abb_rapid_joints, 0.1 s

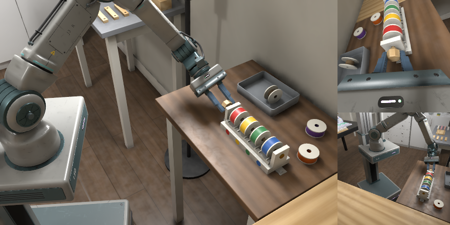R joints -47 52 -19 98 -64 50 -22, 626 143 835, 53 -67 -52, -84 -45 -29, 30. Torso joints 461. Camera 437 -685 1591, 1 73 -68, 100 -5 -4
MoveAbsJ [-47.0,51.8,-19.2,97.8,-64.2,50.1,-22.0], vmax, fine, tool0;
g_MoveTo 30.1;
Set_torso [460.8];

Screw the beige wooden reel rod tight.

MoveAbsJ [-63.3,58.6,-40.1,105.4,-69.0,33.8,9.4], vmax, fine, tool0;
g_MoveTo 0.0;
